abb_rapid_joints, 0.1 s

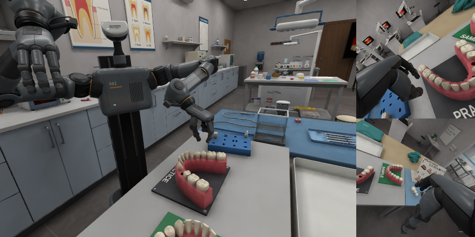R joints 62 74 -18 116 77 -103 47, 547 -261 365, 0 0 -100, 100 0 0, 96, tips 17 -13 122, 29 106 123, 6 107 125, -18 107 121. L joints 87 69 -93 125 48 -84 117, 583 164 114, 13 2 -99, -84 -53 -12, 12, tips 17 -26 123, 25 -66 124, 6 -45 69, -13 -40 63. Torso joints 606. Base. Camera 1055 -202 410, -83 45 -33, 49 87 -5
T_ROB_R: MoveAbsJ [62.1,73.6,-18.1,115.5,76.9,-102.6,47.3], vmax, fine, tool0;
T_ROB_R: g_MoveTo 96.0;
T_ROB_R: Set_thumb [16.8,-12.7,121.9];
T_ROB_R: Set_index [29.1,106.0,123.5];
T_ROB_R: Set_middle [5.6,107.0,124.6];
T_ROB_R: Set_ring [-18.0,106.8,121.1];
T_ROB_L: MoveAbsJ [87.2,68.6,-92.9,125.4,47.6,-83.8,116.5], vmax, fine, tool0;
T_ROB_L: g_MoveTo 12.5;
T_ROB_L: Set_thumb [16.9,-26.2,123.1];
T_ROB_L: Set_index [25.2,-65.9,124.3];
T_ROB_L: Set_middle [5.6,-44.5,69.2];
T_ROB_L: Set_ring [-13.2,-40.4,62.6];
Set_torso [606.3];
Set_base [0.0,0.0,0.0];

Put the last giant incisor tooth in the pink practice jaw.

T_ROB_L: MoveAbsJ [86.3,77.6,-91.8,125.0,54.7,-81.6,111.0], vmax, fine, tool0;
T_ROB_L: g_MoveTo 13.2;
T_ROB_L: Set_thumb [16.6,-26.1,123.2];
T_ROB_L: Set_index [25.1,-67.4,124.5];
T_ROB_L: Set_middle [5.6,-44.0,74.2];
T_ROB_L: Set_ring [-13.2,-40.0,66.3];
